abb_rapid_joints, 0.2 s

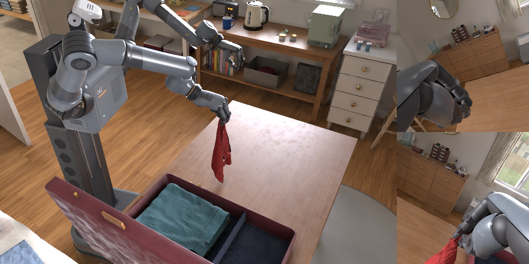R joints 146 46 -133 102 -98 38 -74, 615 -27 341, 34 18 -92, 93 -22 29, 0, tips 13 46 122, 24 49 125, 6 52 127, -13 48 121. L joints 6 141 -25 122 56 2 92, 574 367 342, 32 -22 -92, -95 -9 -30, 0, tips 15 -42 122, 24 -52 124, 6 -52 125, -13 -51 121. Torso joints 607. Base. Camera 832 -1002 1054, -24 75 -62, 95 30 -2
T_ROB_R: MoveAbsJ [146.3,46.0,-132.9,101.5,-98.1,38.2,-74.0], vmax, fine, tool0;
T_ROB_R: g_MoveTo 0.0;
T_ROB_R: Set_thumb [13.1,45.6,121.5];
T_ROB_R: Set_index [23.7,49.2,124.5];
T_ROB_R: Set_middle [5.6,52.4,127.2];
T_ROB_R: Set_ring [-12.6,47.9,121.3];
T_ROB_L: MoveAbsJ [5.7,141.4,-24.6,122.4,56.5,2.1,91.8], vmax, fine, tool0;
T_ROB_L: g_MoveTo 0.0;
T_ROB_L: Set_thumb [15.2,-42.2,122.3];
T_ROB_L: Set_index [23.9,-52.1,124.5];
T_ROB_L: Set_middle [5.6,-51.6,124.8];
T_ROB_L: Set_ring [-13.0,-51.5,120.8];
Set_torso [607.2];
Set_base [0.0,0.0,0.0];

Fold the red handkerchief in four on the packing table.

T_ROB_R: MoveAbsJ [147.2,48.2,-134.5,103.4,-99.5,39.1,-73.0], vmax, fine, tool0;
T_ROB_R: Set_thumb [21.5,73.7,106.4];
T_ROB_R: Set_index [21.8,28.6,114.0];
T_ROB_R: Set_middle [5.6,37.2,119.0];
T_ROB_R: Set_ring [-12.2,48.7,121.3];
T_ROB_L: MoveAbsJ [5.3,141.5,-23.8,122.3,56.6,1.8,92.0], vmax, fine, tool0;
T_ROB_L: Set_thumb [15.4,-43.0,121.5];
T_ROB_L: Set_index [23.7,-50.7,124.5];
T_ROB_L: Set_middle [5.6,-50.0,124.0];
T_ROB_L: Set_ring [-12.6,-51.8,120.9];
Set_base [0.0,0.0,1.7];
